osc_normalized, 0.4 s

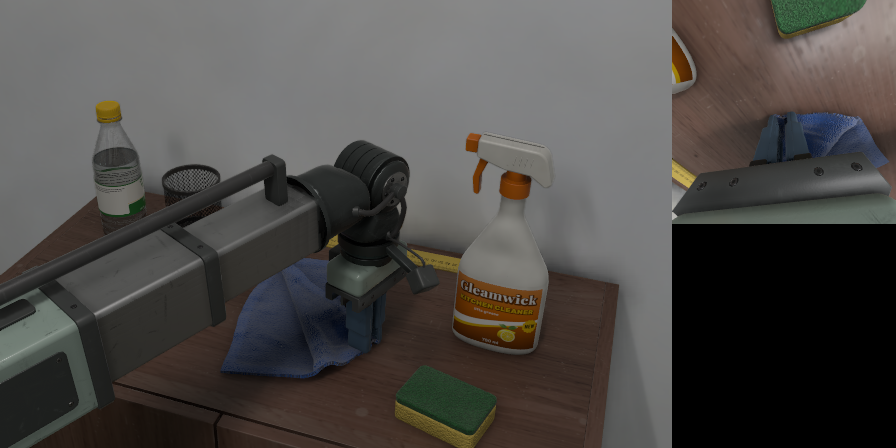R 444 -590 15, 0 0 -100, -66 75 0, 11. Camera -320 -415 662, 84 -15 -53, -17 -99 1

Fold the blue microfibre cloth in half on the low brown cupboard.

[-0.014, 0.013, 0.001, -0.002, -0.013, 0.002, 0.88]
